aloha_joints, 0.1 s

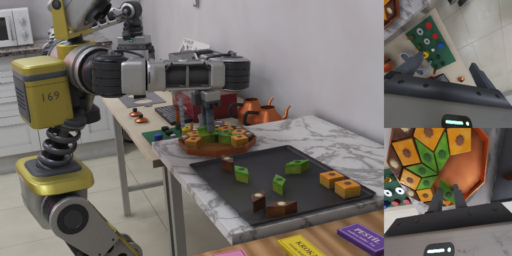R joints 85 22 -90 99 -95 89 86, 415 -41 70, 0 0 -100, -15 -99 0, 25. L joints 112 73 -90 122 -74 104 -94, 340 301 221, 0 0 -100, -59 81 0, 110. Torso joints 361. Base. Camera -363 -1350 528, 46 84 -29, 86 -50 -7
[1.953, 1.282, -1.576, 2.121, -1.284, 1.815, -1.635, 1.00, 1.475, 0.387, -1.572, 1.732, -1.664, 1.550, 1.498, 0.23, 0.361, 0.000, 0.000, 0.000]

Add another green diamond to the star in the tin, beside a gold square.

[1.952, 1.282, -1.576, 2.121, -1.284, 1.816, -1.635, 1.00, 1.466, 0.388, -1.578, 1.730, -1.673, 1.542, 1.496, 0.21, 0.361, 0.000, 0.000, 0.000]
